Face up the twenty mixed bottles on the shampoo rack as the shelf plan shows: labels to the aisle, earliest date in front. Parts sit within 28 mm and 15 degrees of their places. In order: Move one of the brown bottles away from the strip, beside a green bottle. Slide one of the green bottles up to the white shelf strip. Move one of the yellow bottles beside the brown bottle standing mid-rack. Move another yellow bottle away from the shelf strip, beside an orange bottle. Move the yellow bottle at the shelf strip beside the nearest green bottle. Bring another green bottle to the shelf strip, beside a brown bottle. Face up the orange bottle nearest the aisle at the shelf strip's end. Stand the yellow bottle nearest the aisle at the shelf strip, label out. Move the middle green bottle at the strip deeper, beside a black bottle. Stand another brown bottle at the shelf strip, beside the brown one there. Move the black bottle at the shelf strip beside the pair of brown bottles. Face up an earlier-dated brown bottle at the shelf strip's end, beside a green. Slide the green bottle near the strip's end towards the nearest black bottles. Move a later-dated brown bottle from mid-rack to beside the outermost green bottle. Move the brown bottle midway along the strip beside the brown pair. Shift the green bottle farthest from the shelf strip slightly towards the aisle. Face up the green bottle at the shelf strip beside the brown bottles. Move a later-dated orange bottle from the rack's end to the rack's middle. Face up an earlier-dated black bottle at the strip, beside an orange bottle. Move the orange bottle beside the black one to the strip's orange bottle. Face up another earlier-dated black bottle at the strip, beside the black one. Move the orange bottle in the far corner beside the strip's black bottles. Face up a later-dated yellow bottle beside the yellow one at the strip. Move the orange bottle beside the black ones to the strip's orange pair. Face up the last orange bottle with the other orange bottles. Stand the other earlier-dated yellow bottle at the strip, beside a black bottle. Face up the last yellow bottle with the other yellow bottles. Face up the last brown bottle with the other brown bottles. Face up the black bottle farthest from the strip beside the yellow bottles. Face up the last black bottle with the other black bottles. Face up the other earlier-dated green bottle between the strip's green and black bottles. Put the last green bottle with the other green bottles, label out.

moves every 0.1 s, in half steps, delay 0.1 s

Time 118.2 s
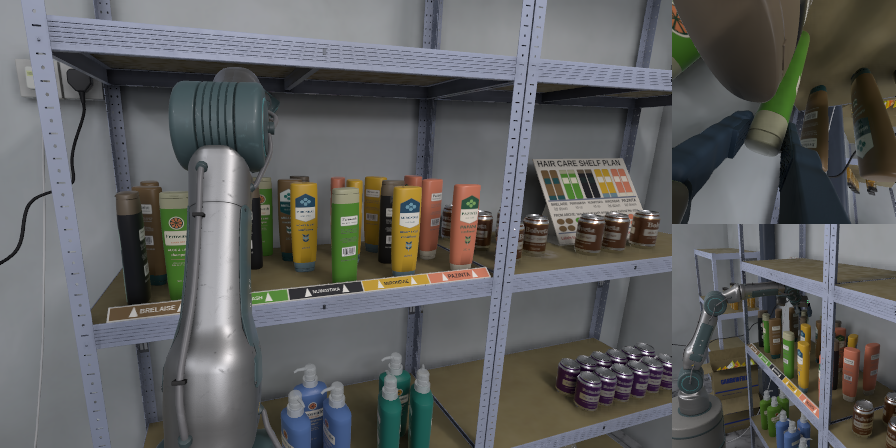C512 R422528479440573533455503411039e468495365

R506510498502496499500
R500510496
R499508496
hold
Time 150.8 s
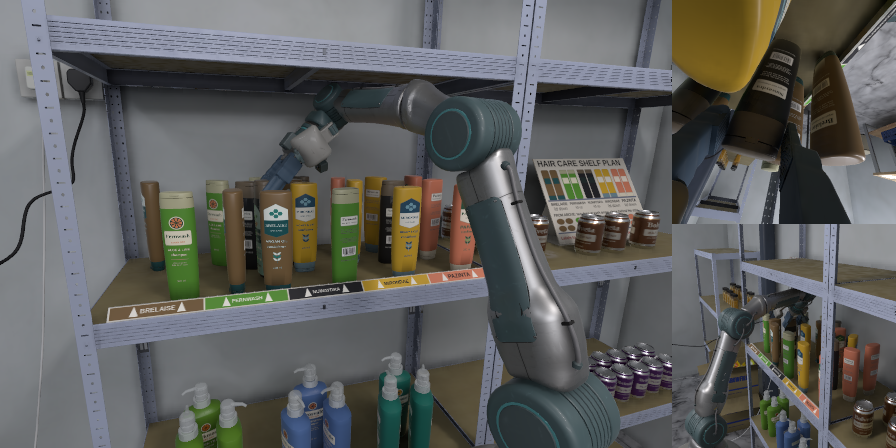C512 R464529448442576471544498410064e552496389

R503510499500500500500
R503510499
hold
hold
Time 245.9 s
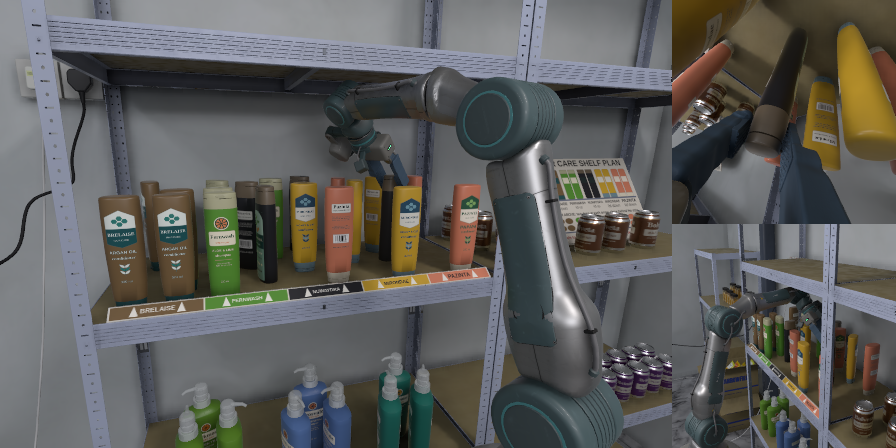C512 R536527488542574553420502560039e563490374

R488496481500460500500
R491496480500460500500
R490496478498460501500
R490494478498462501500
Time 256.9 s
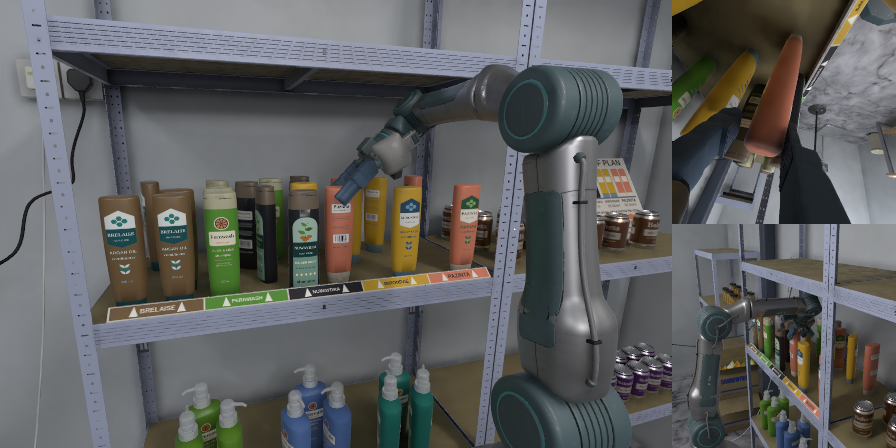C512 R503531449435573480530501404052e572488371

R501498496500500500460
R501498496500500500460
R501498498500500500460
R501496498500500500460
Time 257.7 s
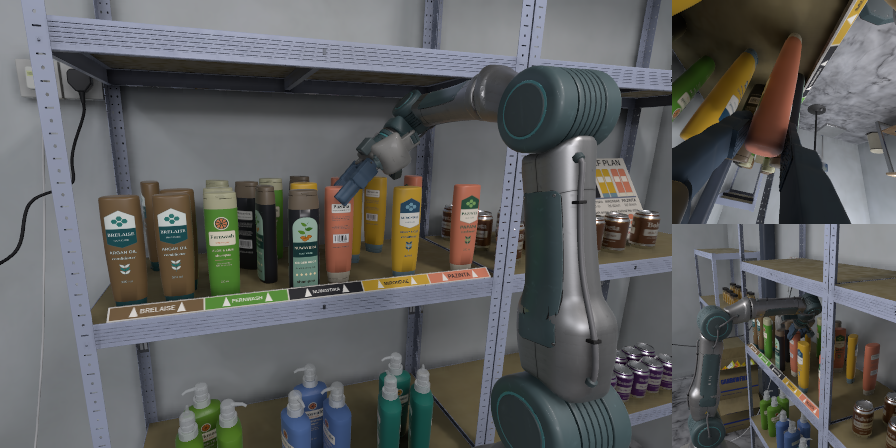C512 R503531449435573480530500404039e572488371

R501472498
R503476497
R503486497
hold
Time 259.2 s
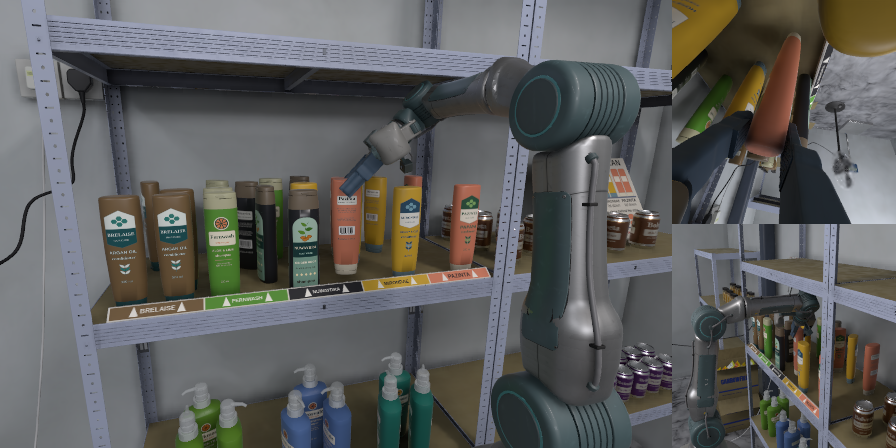C512 R508527453432573496502497400039e574487363

R521496523500540500500
R521496521500538500500
R521496520502538500500
R523494520502540499500
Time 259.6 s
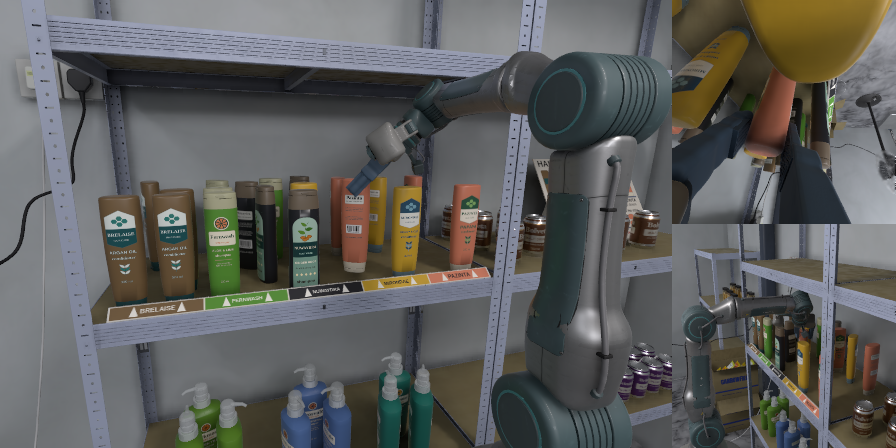C512 R512527459434573515474496404038e576487356

R523496521500540500500
R522496523500538500500
R521496525502538499500
R522494524503538501500
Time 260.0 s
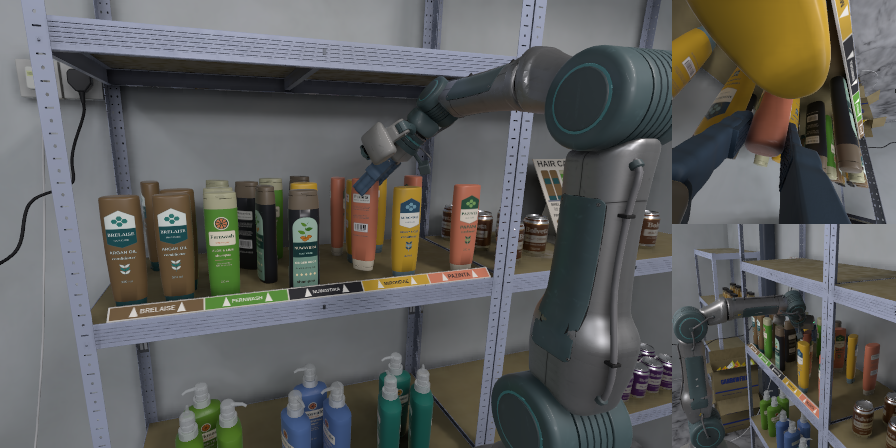C512 R516527464441574534447496415038e577487350

R524496525501538502500
R525496526500540500500
R527496527500540500500
R529496525501538498500
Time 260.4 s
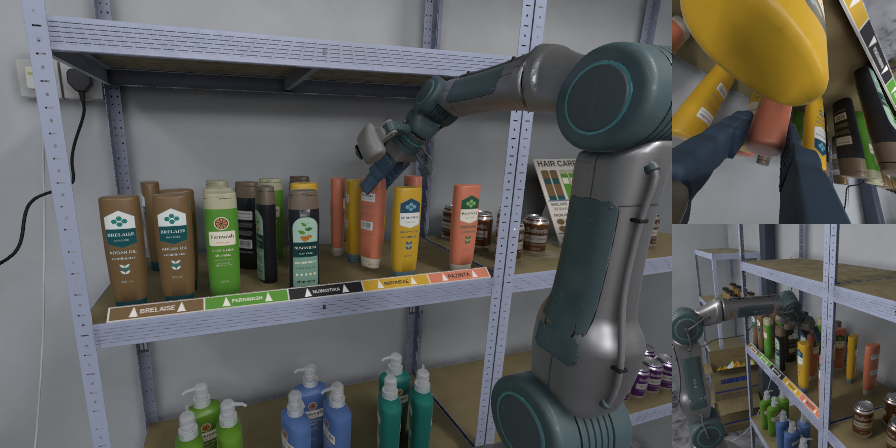C512 R521527470453573549425496434038e579487348

R533496522501538498500
R536496521502538501500
R537496520502540501500
R539496520500540500500
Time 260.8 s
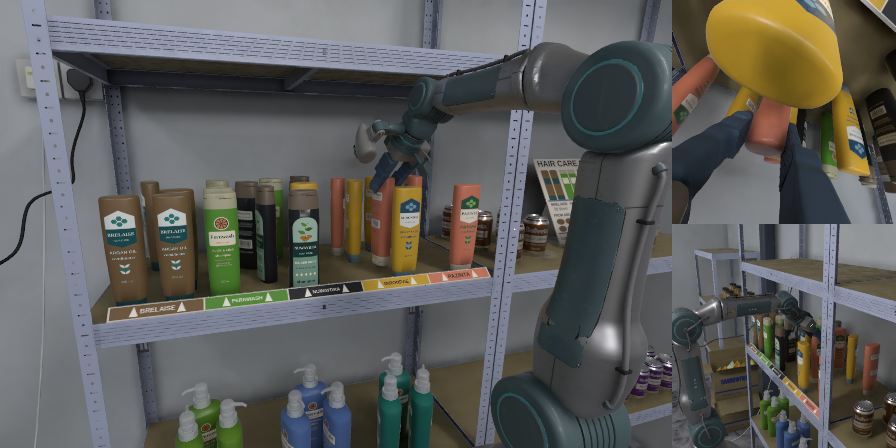C512 R528527475468573561410496457038e579487347

R539494521500538500500
R540496520500538500500
R541496519500540500500
R542496518502540500500
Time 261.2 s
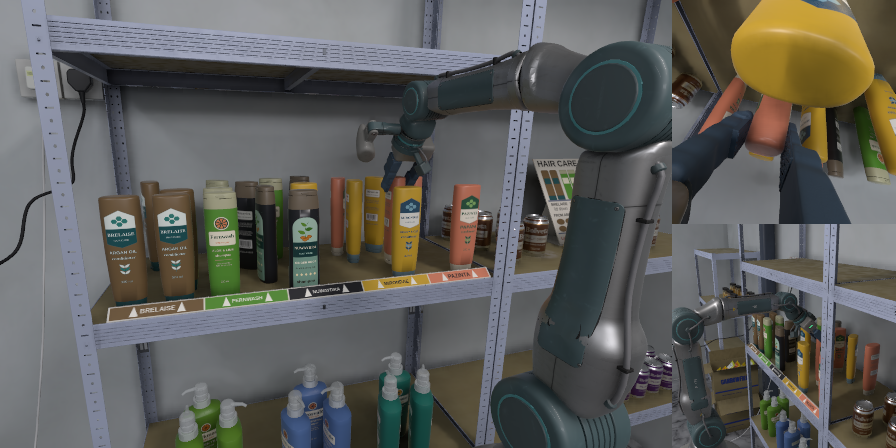C512 R536527480487573567401496484038e578487349

R541496519502538498500
R540496515500538498500
R539496517500540500500
R541496517502540500500
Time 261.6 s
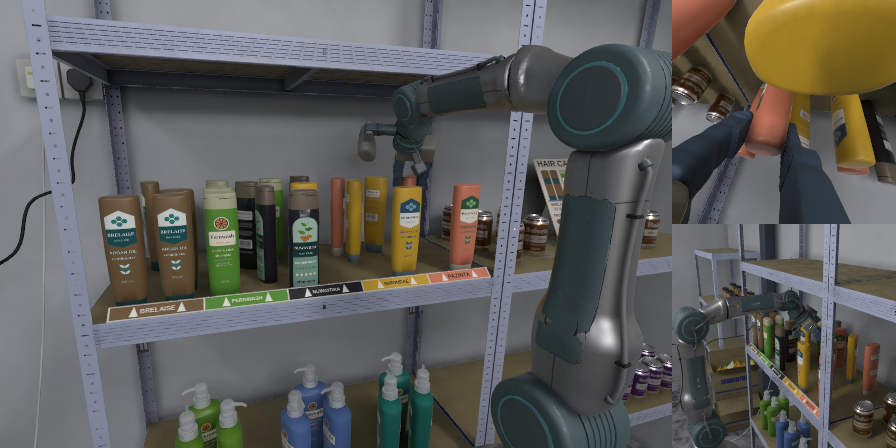C512 R545527484506573568401496513038e577487354

R540496514502538500500
R539494513500538500500
R539496513500538500500
R538498515500540500500
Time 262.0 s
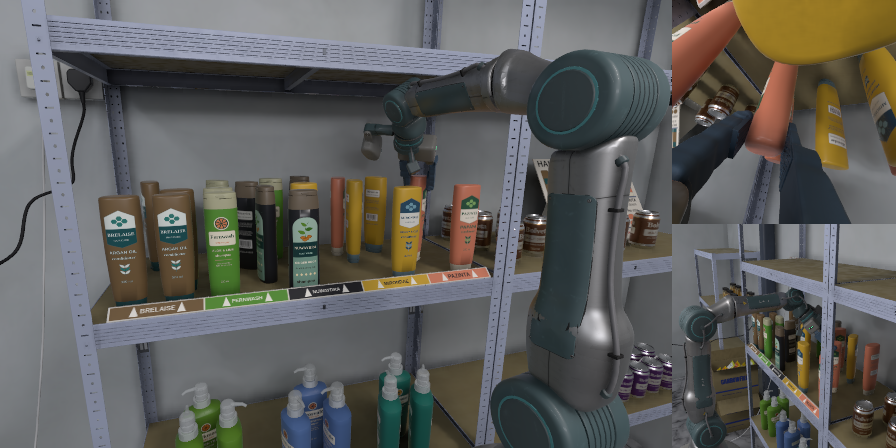C512 R553526488525573563409496540038e574487361

R537496514502540499500
R538496513501538497500
R539496511500538497500
R539496511500538500500
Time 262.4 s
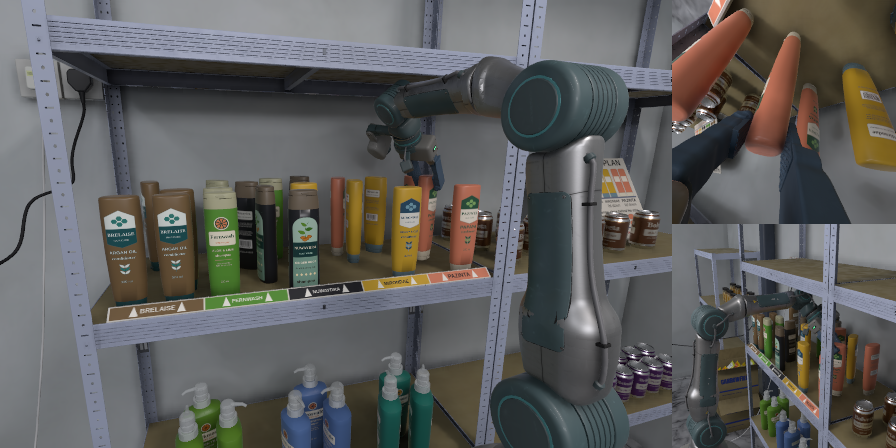C512 R561527491542573554424496564038e570488371

R538496510500540500500
R538496509501540498500
R538496506501538498500
R539496498501534498500
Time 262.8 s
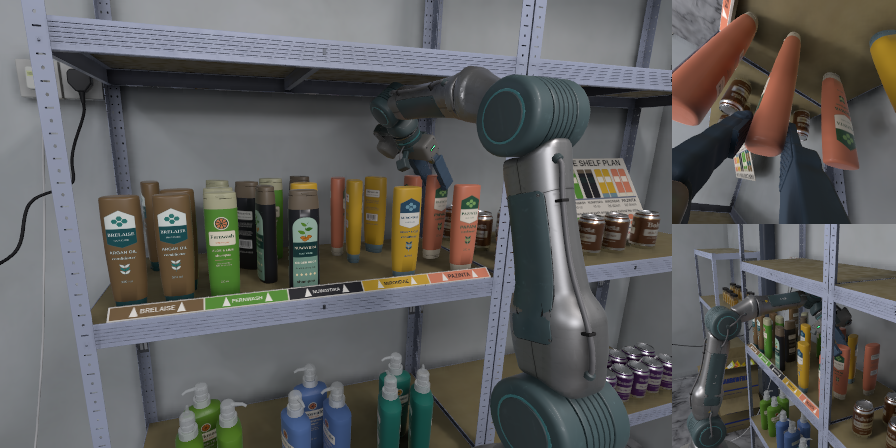C512 R569527494555573540445496584038e566491381

R537496490500532500500
R531500486500524500500
R523504485500516500500
R513508487501508498500
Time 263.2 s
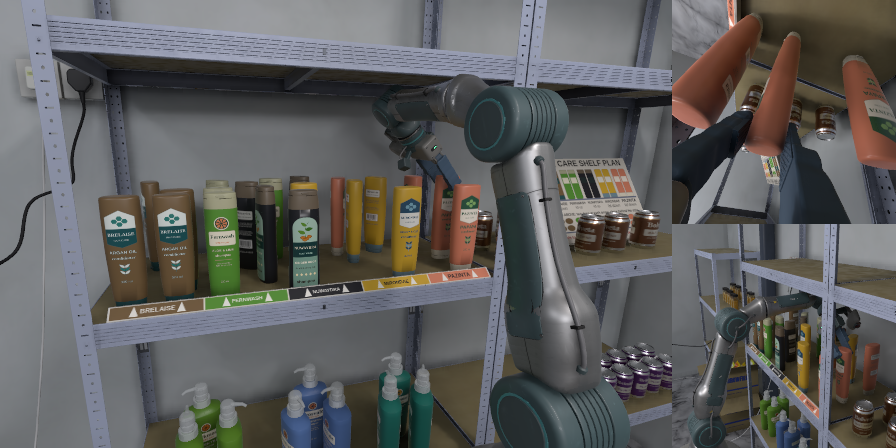C512 R576527492562574527464496593038e566492385

R504508493
R501510496
R501508498498500499500
R501504498
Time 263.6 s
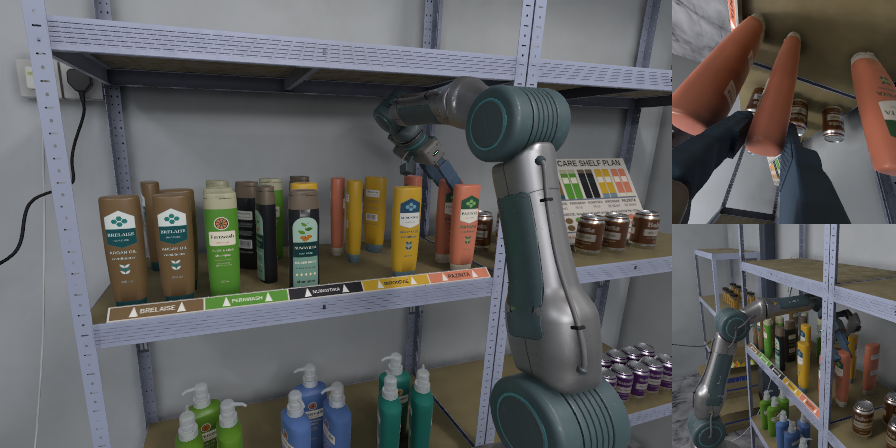C512 R577530491563573526466496594038e566492385

hold
hold
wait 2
R500500500500500500514
R500500500500500500506
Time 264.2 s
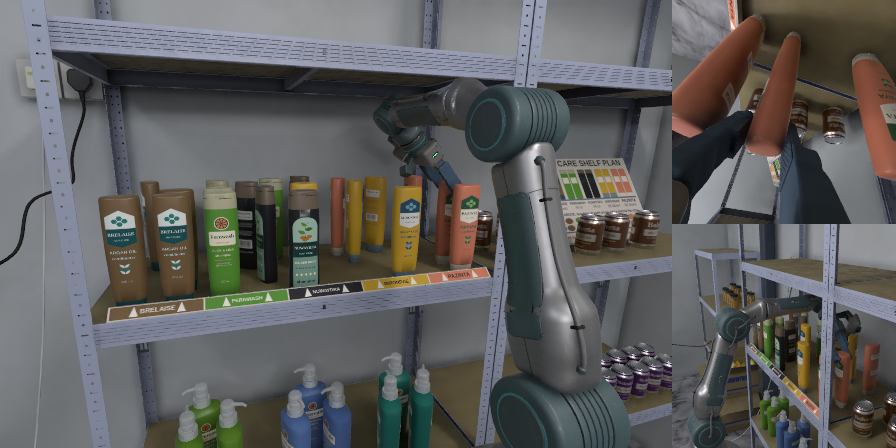C512 R577530492563573526466497594038e566492386

R500500500
hold
hold
hold
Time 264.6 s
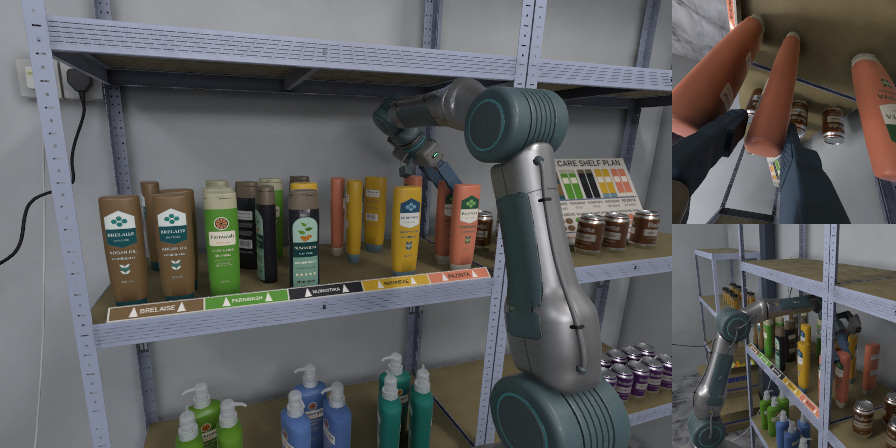C512 R577531492563573526466497594045e566492386

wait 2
R487480494502502494500
R474464488502502486500
R465454485503500482500
R465452485504500480500
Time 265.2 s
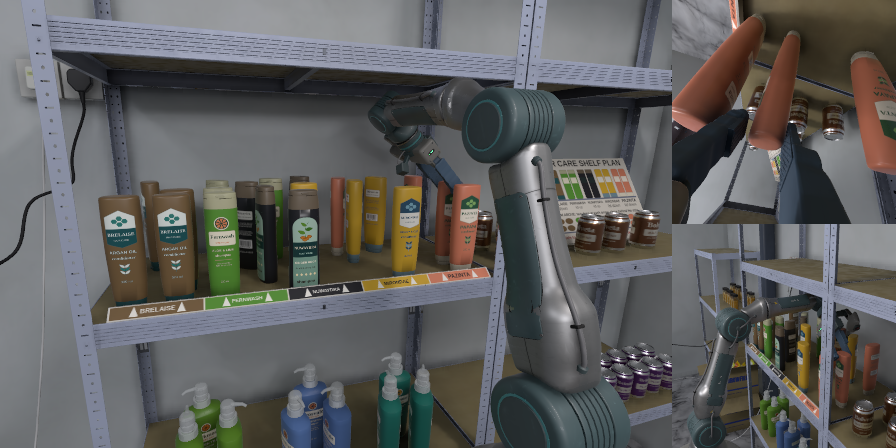C512 R574526491568569526466498594045e563493386

R463452484504498480500
R458458482504496482508
R447468477502488488500
R436482472500478494500
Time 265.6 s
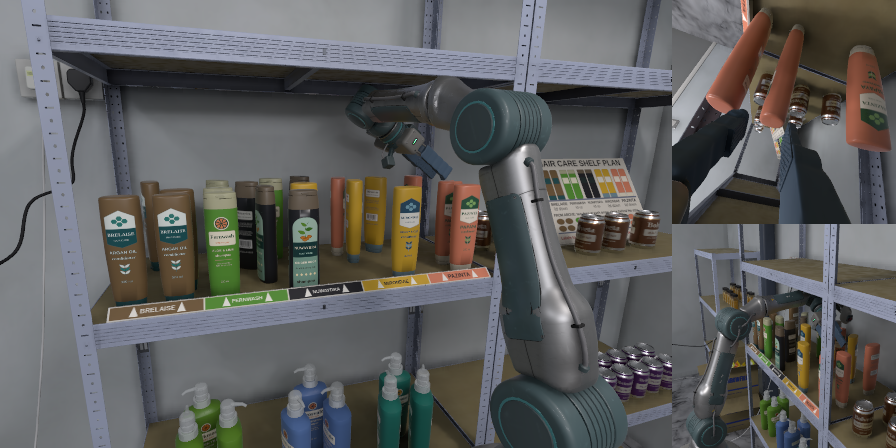C512 R565517488575559530464499593046e559493385

R426492465501468498500
R418498459500464500500
R416498458500462500500
R413500461500462500500
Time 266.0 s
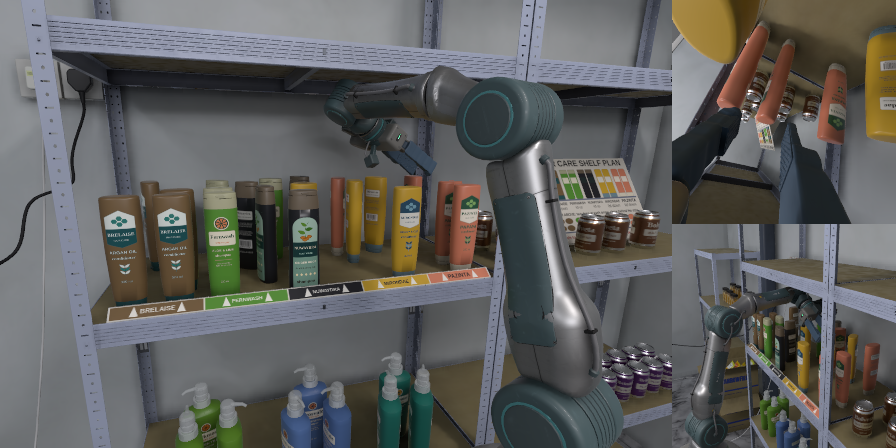C512 R548516480568557547443500582053e561490374

R416498462499462502500
R416498462499462501500
R419500461499462501500
R419500461500462503500
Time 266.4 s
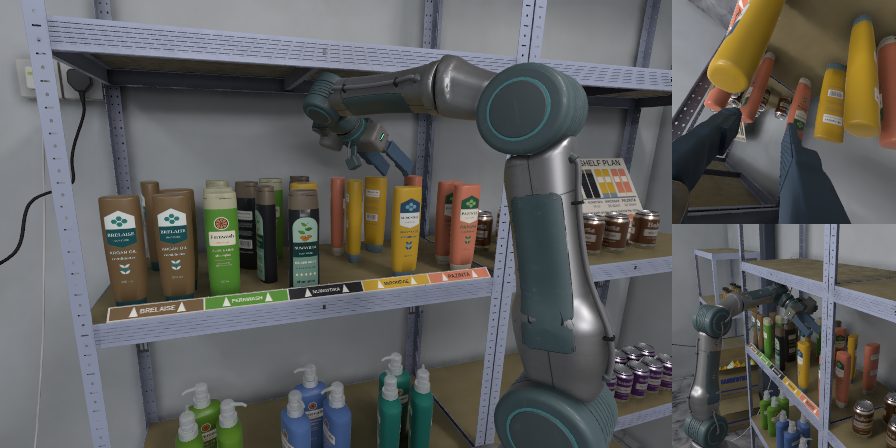C512 R530516472553556563423501563052e564488366

R419498462500462503500
R420498462499460503500
R421498463498460501500
R423498464498462501500
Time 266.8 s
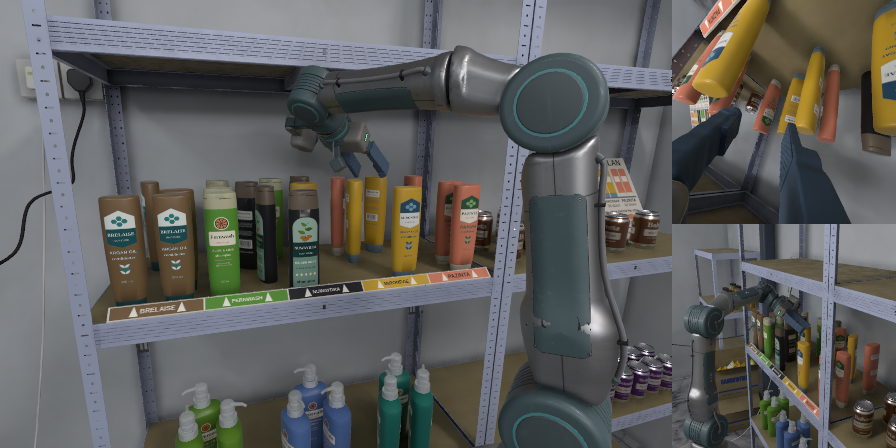C512 R512516465533557576408501539052e568487361

R424498465499462503500
R424498465499460502500
R425498464498460502500
R425498466500462502500
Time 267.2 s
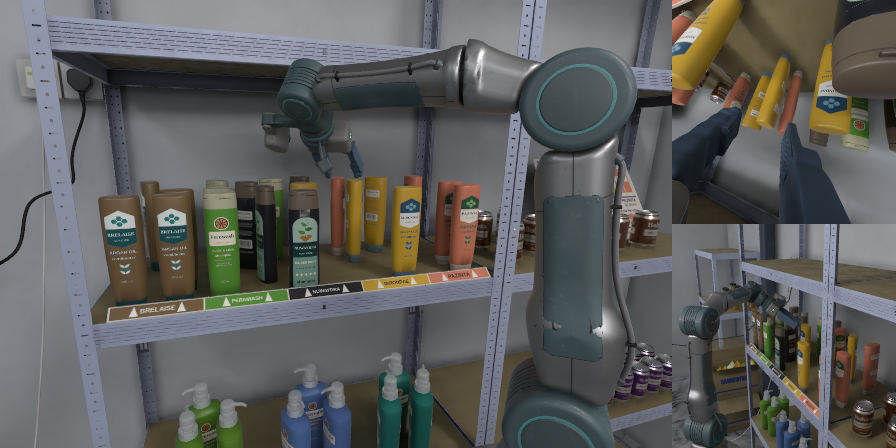C512 R496516457511557581401501513053e571487358

R426498469500462502500
R426498470500460500500
R426498471498460500500
R428498471498462502500
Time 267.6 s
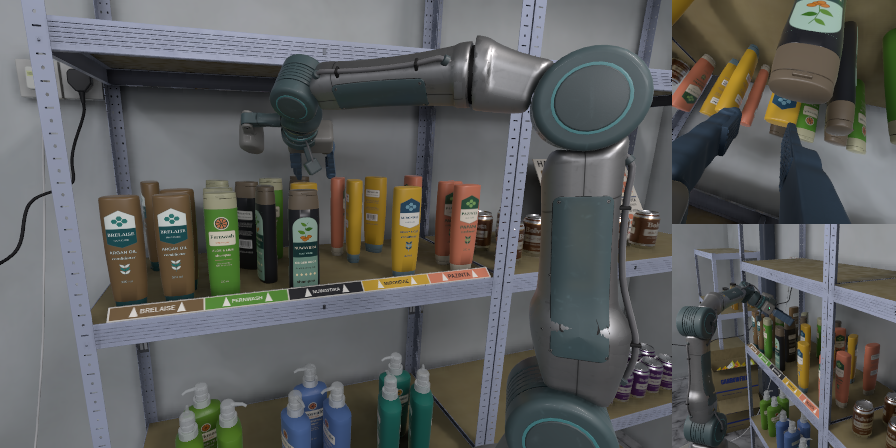C512 R479516451488557581401501485053e572487357

R431498471500462502500
R436498475499464502500
R449496481499472502500
R463496486499478502500
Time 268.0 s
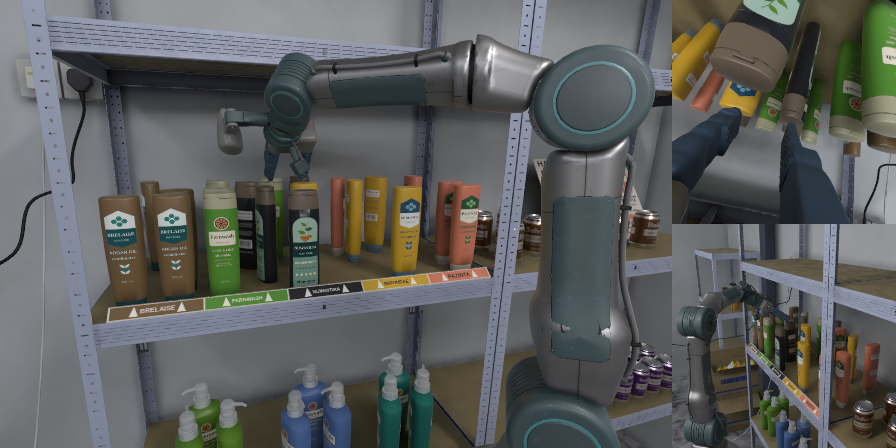C512 R465516445468557575408501460052e571487357

R481496493
hold
R503498499
hold
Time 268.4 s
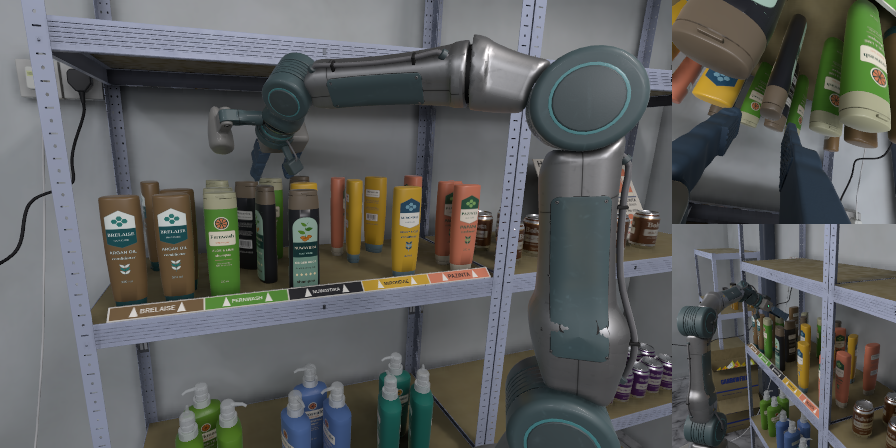C512 R461516444463557573411501454053e571487358

hold
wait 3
R505496498
R507496499
hold
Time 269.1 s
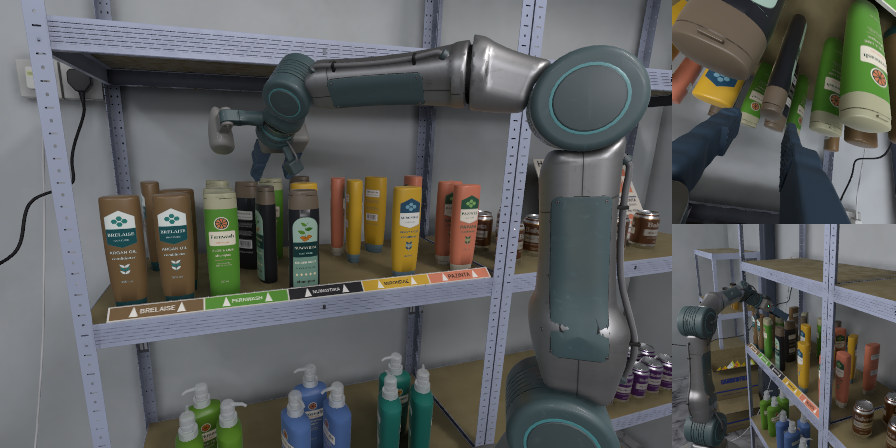C512 R461516444463557573411500454053e571487357

hold
hold
R495516513495498497500
R489534526488498493500
R484546534482498490500
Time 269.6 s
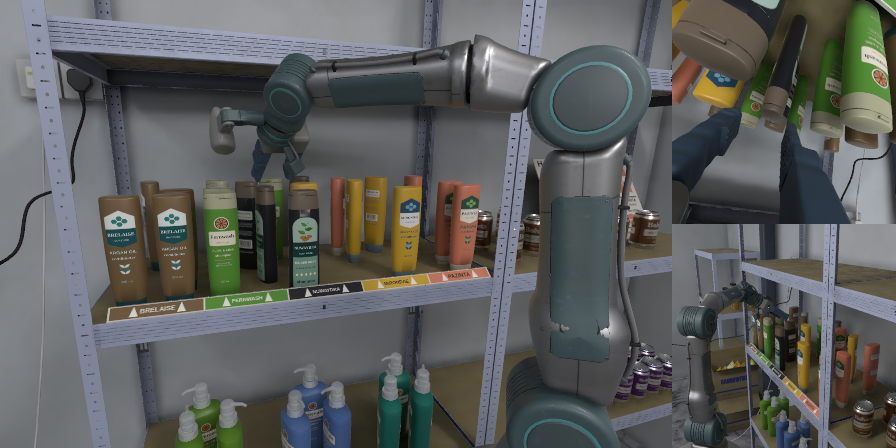C512 R461518446463560571412500453053e568487359

R485544531482500490500
R488536525485500494500
R494528519489500496500
R500520516493500496500
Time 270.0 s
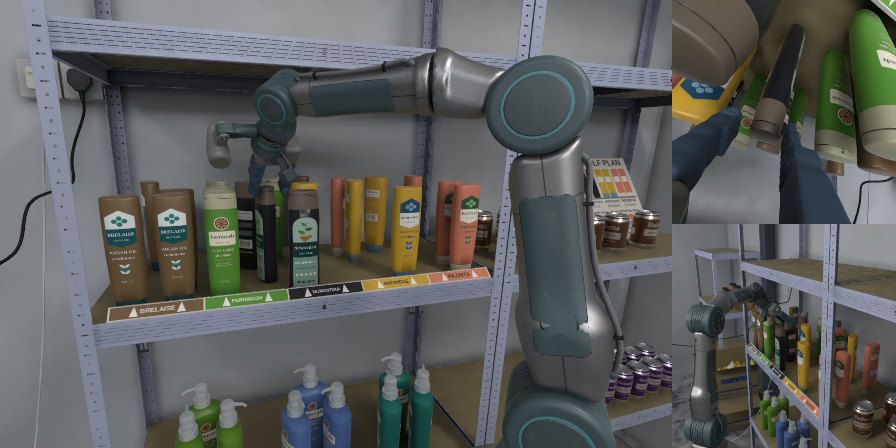C512 R457528452466570563412500453052e560489365

R504514514495500497500
R505506507496500498500
hold
hold
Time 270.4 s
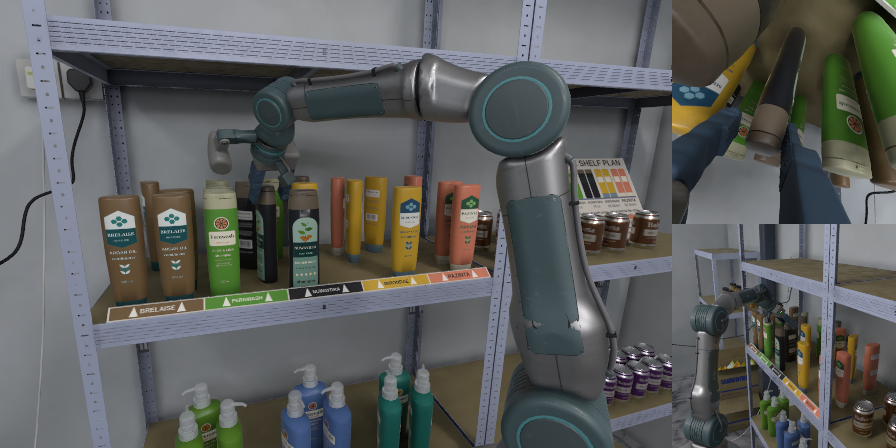C512 R457531455468573560412500453053e558489366

R503496499500500500460
R503496499500500500460
R503496499500500500460
R504498497502500501460
R504498497502500501490
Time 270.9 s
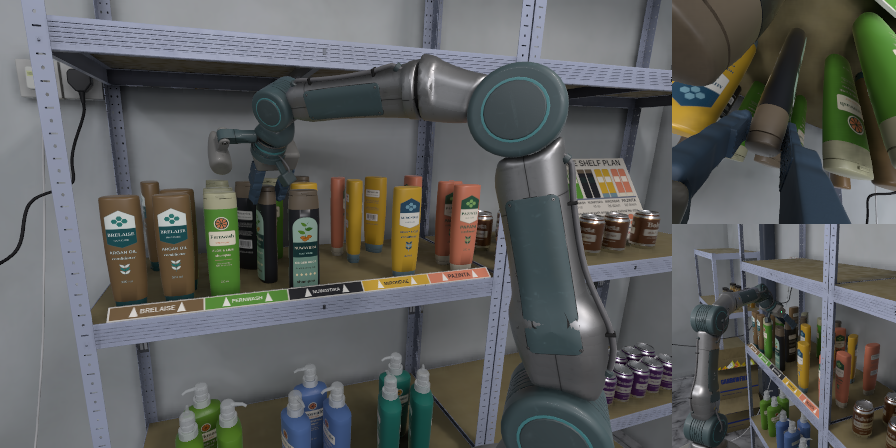C512 R457530455468573560412500453039e558489366

R504498497500500500490
R503494499500500500490
R503482499
R503470499
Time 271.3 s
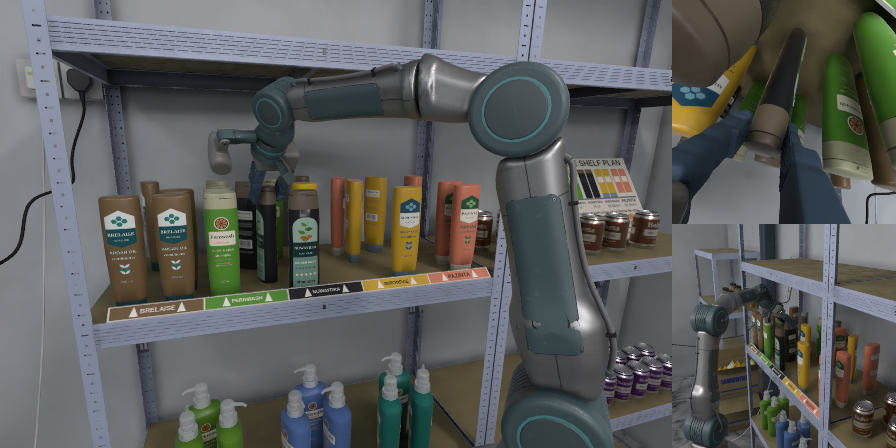C512 R457530455468573561412500453039e558489366

R504474497
R504484497
R504492497
hold
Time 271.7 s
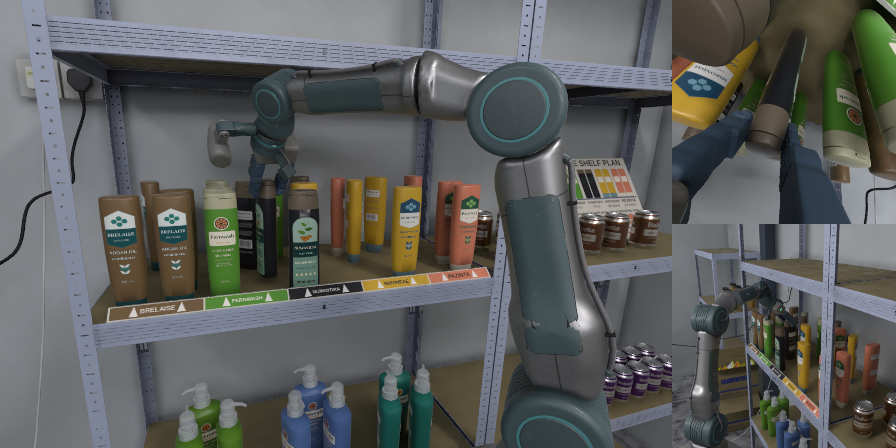C512 R457527455468573561412500453039e558489366

hold
R520496493501508498500
R540496490500516496500
R558494492499520497500
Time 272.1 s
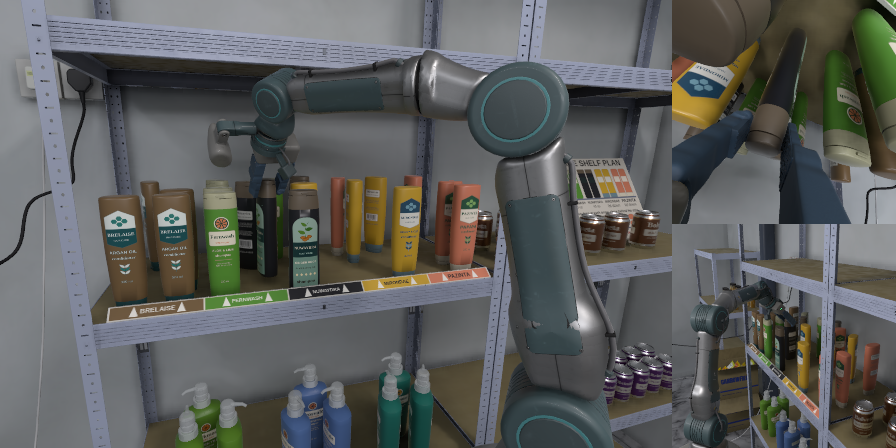C512 R459527455471573562410501457039e559489365

R567494500500520500500
R567496506500516500500
R561496509501512498500
R552496509501508498500
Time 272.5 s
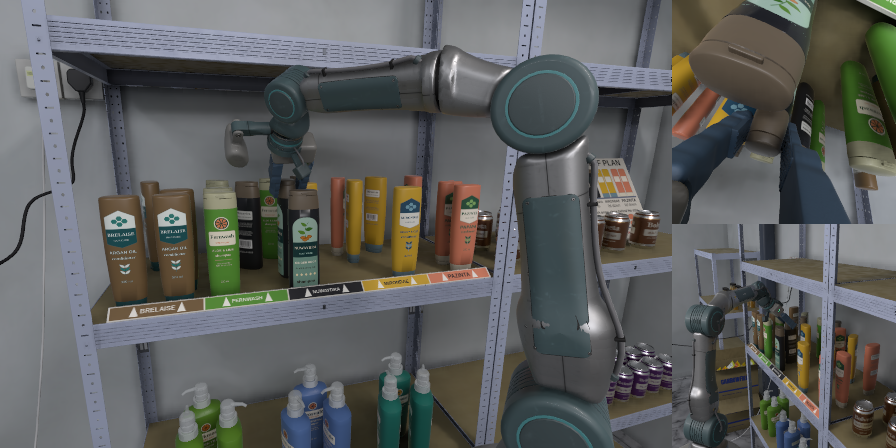C512 R472527455479573565405501468039e565488362

R548496509500506500500
R546494508
R544496508
R544496508501500498500
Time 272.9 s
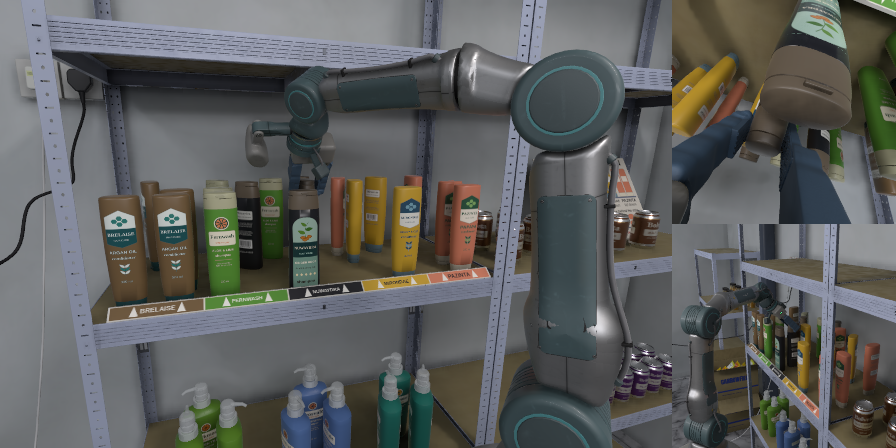C512 R482527457481573565404501471039e571487359

R544496508501498498500
R544494506501494498500
R547496505500488500500
R546494502500482500500
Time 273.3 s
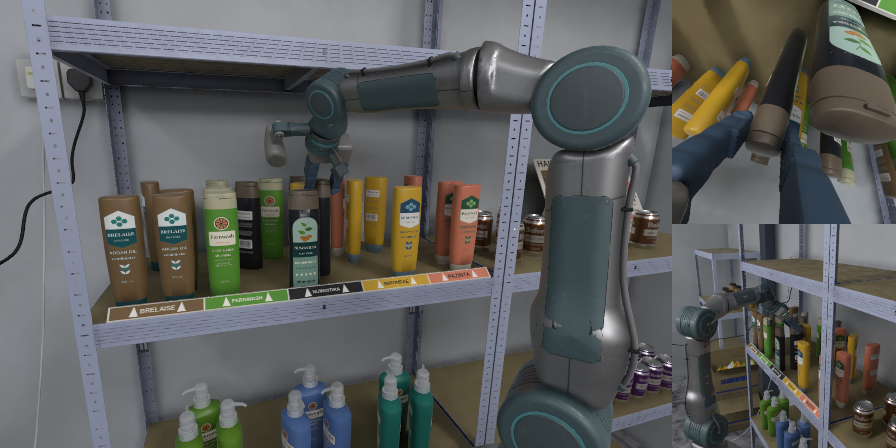C512 R490527459480573565405502468039e576487355

R543494495501476498500
R533496488501468498500
R524496483500464500500
R518496481498464499500
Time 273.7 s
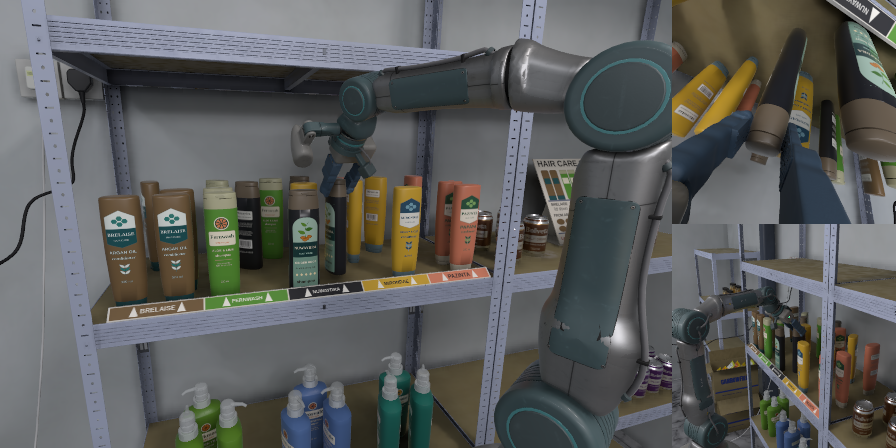C512 R498527458467573559414502450039e582487348

R513496480499464497500
R510496480501462498500
R510496479501462498500
R510496479501462499500
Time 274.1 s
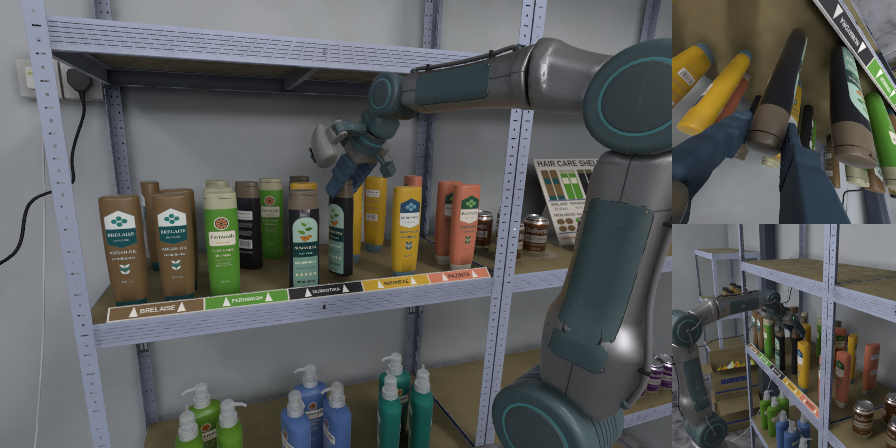C512 R500527454452574548430502428039e583488345

R510496481502462499500
R511496482500462500500
R512496481500462500500
R511496483502462499500
